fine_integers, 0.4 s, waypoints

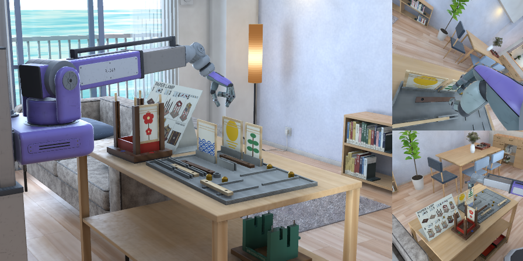R 812 193 1024, 0 -1 -100, 86 -52 0, 20, tips 15 30 122, 24 65 123, 6 65 123, -9 31 78, -18 32 70. Base. Camera -508 -1671 1399, 53 82 -21, 84 -54 -1
81153,19340,102436,27340,15416,-84,1988,1452,3006,12208,2357,6512,12296,611,6477,12320,-877,3092,7799,-1841,3183,7035,0,0,0

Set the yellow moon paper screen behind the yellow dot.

88168,23187,99912,22709,21751,9,1956,1467,3026,12205,2356,6468,12295,608,6417,12317,-883,3074,7720,-1801,3204,7103,8,-26,-1
